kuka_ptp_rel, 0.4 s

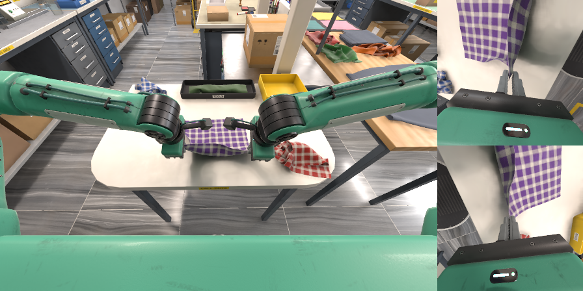R joints 105 38 -103 138 75 -78 12, 431 -104 79, 33 8 -94, 94 -2 33, 2. L joints 100 39 -100 135 73 -85 8, 447 119 70, 34 0 -94, -94 0 -34, 10. Torso joints 526. Base. Head 0 52. Camera 130 0 489, 61 0 -79, 0 -100 0

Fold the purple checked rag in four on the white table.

R: PTP_REL {A1 -0.30, A2 -0.55, A3 -0.36, A4 1.79, A5 -1.54, A6 -0.72, A7 2.39}
R: GRIP(0.0)
L: PTP_REL {A1 0.78, A2 -0.30, A3 -1.50, A4 1.90, A5 -1.10, A6 0.39, A7 2.41}
L: GRIP(5.9)
SET_torso({t1 -2.8})
